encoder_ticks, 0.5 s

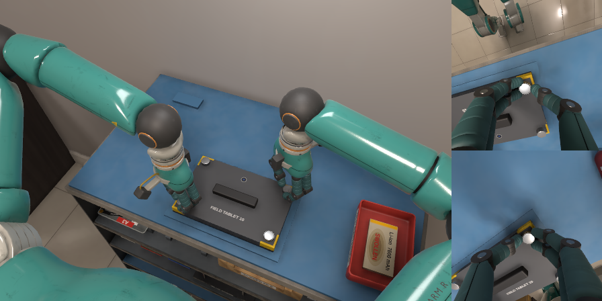R joints 117 59 -70 109 100 -93 -160, 473 -99 52, -1 0 -100, -55 -83 0, 13, tips 0 -15 145, 12 15 147, -12 14 147. L joints 140 65 -94 133 -72 74 162, 358 99 52, 1 0 -100, 35 94 0, 12, tips 0 15 146, 12 -14 147, -12 -15 147. Torso joints 358. Base. Camera 64 -163 700, 55 27 -79, 41 -91 -4
3378,2716,1246,3283,3181,985,231,13,0,-15,145,12,15,147,-12,14,147,3637,2791,981,3563,1229,2890,3894,12,0,15,146,12,-14,147,-12,-15,147,358,0,0,2048

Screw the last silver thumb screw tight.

3396,2726,1223,3284,3191,1004,530,0,0,9,133,12,-6,137,-12,-6,137,3615,2792,1007,3559,1225,2907,3594,0,0,-18,125,12,13,132,-12,13,133,357,0,0,2048
